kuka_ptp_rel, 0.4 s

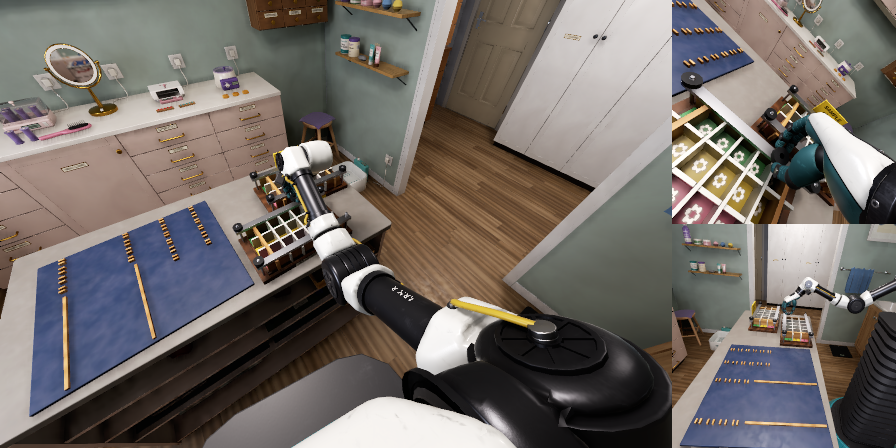R joints 46 -2 66 9 -75 -17, 668 -177 135, 2 0 -100, 95 32 2, 21, tips 16 28 124, 24 63 125, 6 65 125, -10 43 56, -22 42 51. Torso joints 433. Base. Head -26 48. Camera 66 -36 674, 60 -29 -75, -44 -90 0

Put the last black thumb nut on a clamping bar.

PTP_REL {A1 -3.31, A2 9.97, A3 9.39, A4 18.99, A5 -11.19, A6 -15.38}
GRIP(5.9)
